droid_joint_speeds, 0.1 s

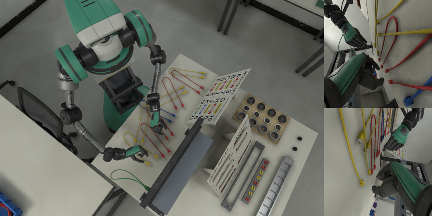R joints 36 33 -25 81 90 -56 -127, 618 -151 65, 76 27 -59, -33 94 0, 16, tips 15 25 124, 15 69 126, 6 44 74, -10 40 66, -21 39 59. L joints 16 18 -36 110 -3 -45 -42, 541 40 49, 77 27 -57, -33 94 0, 15, tips 16 -25 124, 16 -68 125, 6 -43 74, -10 -40 66, -22 -39 60. Torso joints 228. Base. Camera 812 -153 1310, -30 20 -93, 57 82 0

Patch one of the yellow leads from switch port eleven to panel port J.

[0.02, -0.08, 0.01, -0.21, 0.04, 0.00, -0.19, 0.83, 0.000, 0.000, 0.000, 0.000, 0.000, 0.000, 0.000, 0.000, 0.000, 0.000, 0.000, 0.000, 0.000, 0.000, 0.000, -0.02, -0.01, -0.01, 0.03, -0.03, -0.02, 0.01, 0.84, 0.000, 0.000, 0.000, 0.000, 0.000, 0.000, 0.000, 0.000, 0.000, 0.000, 0.000, 0.000, 0.000, 0.000, 0.000, 0.000, 0.000, 0.000, 0.00]
